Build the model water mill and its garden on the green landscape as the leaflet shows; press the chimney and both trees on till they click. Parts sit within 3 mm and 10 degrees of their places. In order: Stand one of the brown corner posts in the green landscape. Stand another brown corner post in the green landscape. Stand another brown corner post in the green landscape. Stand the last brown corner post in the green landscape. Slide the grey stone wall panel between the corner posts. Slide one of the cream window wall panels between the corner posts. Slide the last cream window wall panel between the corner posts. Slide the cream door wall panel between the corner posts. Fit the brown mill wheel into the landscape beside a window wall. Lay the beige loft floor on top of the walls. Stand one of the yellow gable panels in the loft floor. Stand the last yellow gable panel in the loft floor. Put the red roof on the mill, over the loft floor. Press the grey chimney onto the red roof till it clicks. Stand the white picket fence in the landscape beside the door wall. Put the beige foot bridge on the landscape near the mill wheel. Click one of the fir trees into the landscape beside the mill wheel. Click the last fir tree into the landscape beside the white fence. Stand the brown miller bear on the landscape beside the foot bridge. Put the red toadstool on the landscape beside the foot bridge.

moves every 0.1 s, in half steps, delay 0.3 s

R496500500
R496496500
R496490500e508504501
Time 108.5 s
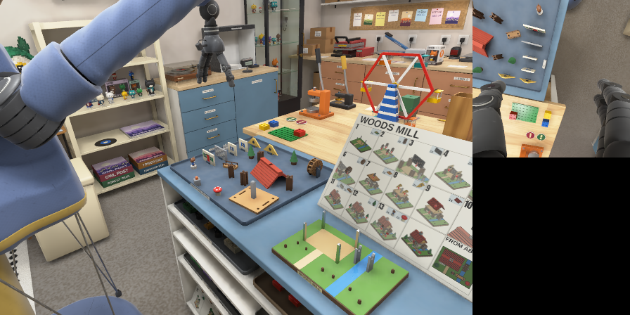C525 R476558566500600500428499569152t500408677i515590678m485590678e486465457

R496480500e510494501
R496470500e510484501
R496462500e510478501
R496454500e508472501
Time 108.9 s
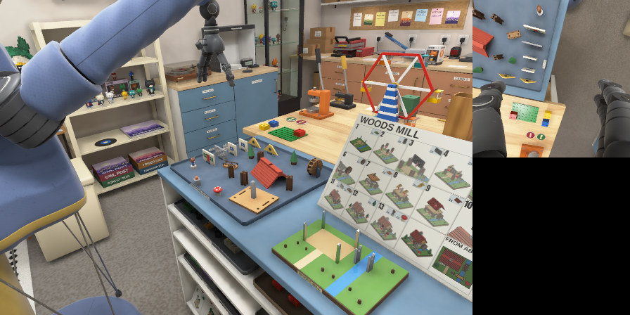C525 R476557566499600500428499569152t500408677i515590678m485590678e486464457

R496446500e506466500
R496448500e506468502
R496454502e508472503
R496460502e510474503
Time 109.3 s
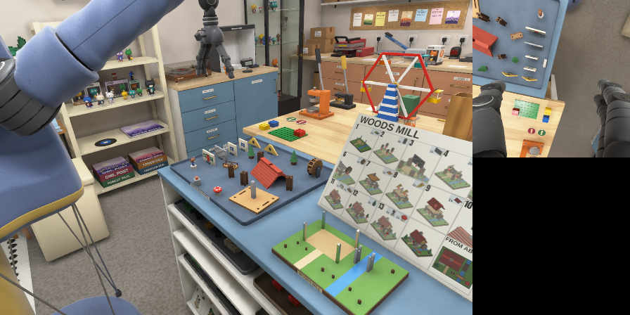C525 R476548566499600500428499569152t500408677i515590678m485590678e486456457

R496458500e510472501
R496456500e510470501
R496454500e508470501
R496456500e508472501
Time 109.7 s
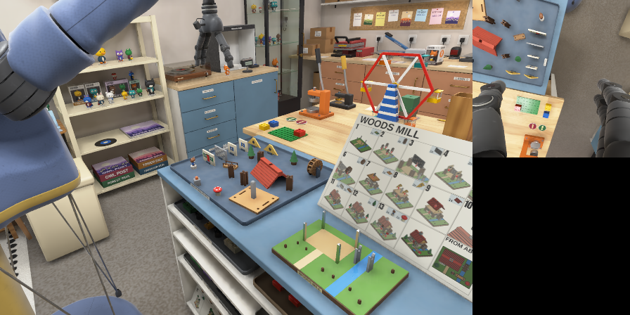C525 R476538566499600500428499569152t500408677i515590678m485590678e485447457

R496460500e510474501
R496458500e510472501
R496458500e510472503
R494456500e510472501
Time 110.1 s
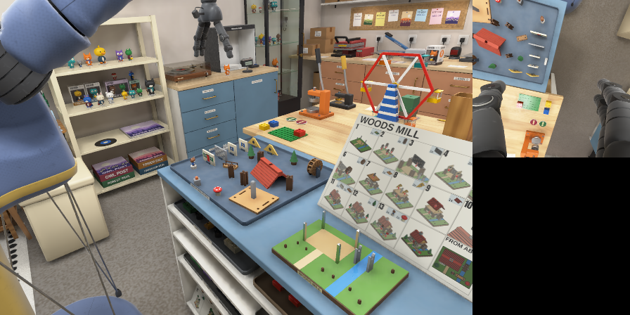C525 R477529566499600500428499569152t500408677i515590678m485590678e485438457

R494458500e510472503
R496456502e510472501
R496456502e510472503
R496456500e510470501
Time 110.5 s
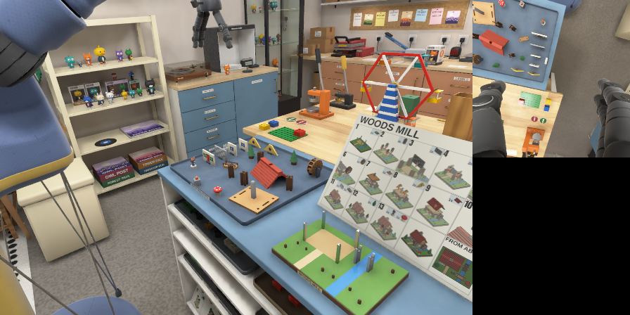C525 R476521566499600500428499569152t500408677i515590678m485590678e486429457

R496454500e508468501
R496456500e508470501
R494456500e510472501
R494458500e510472501
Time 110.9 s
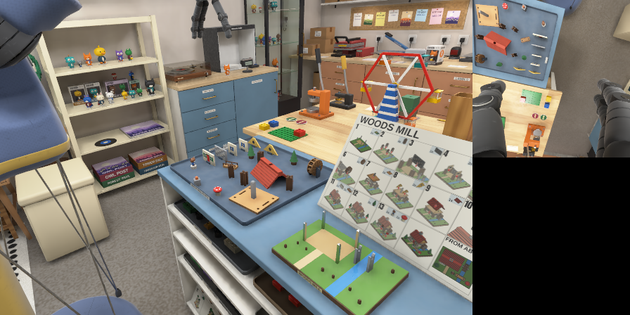C525 R477511566499600500428499569152t500408677i515590678m485590678e486420457

R496458500e510472501
R496458500e510474503
R496460500e510474503
R496466502e512478503
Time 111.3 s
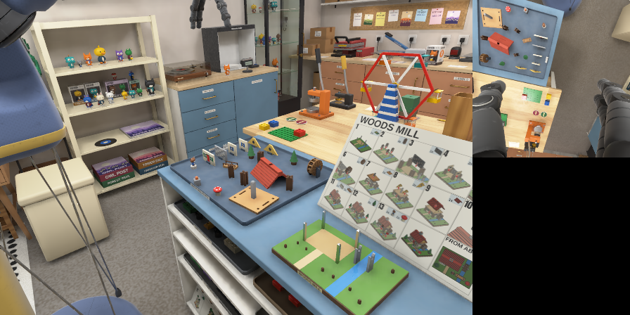C525 R476502566499600500428499569152t500408677i515590678m485590678e485410457

R494476502e512488503
R494488500e512500501
hold
hold
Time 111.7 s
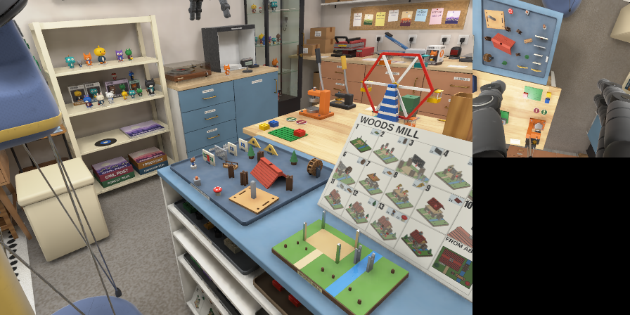C525 R477494566499600500428499569152t500408677i515590678m485590678e486402457

hold
R497512486e509506485
R500530468500502500500e510496467
R504550446500504500500e511486449
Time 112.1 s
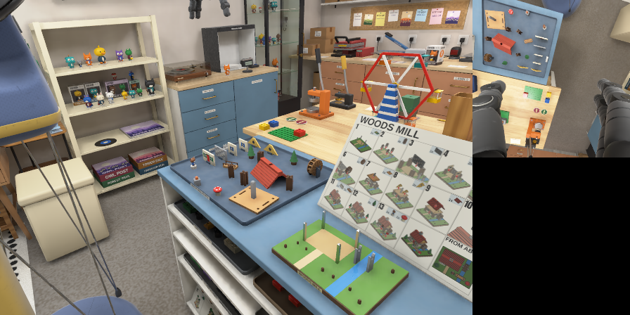C525 R476494566499600500428499569152t500408677i515590678m485590678e486400457

R505562430500506500500e512484441
R505570422500506500500e526508438
R505572424500506500500e542536439
R507574426500506500500e550550439
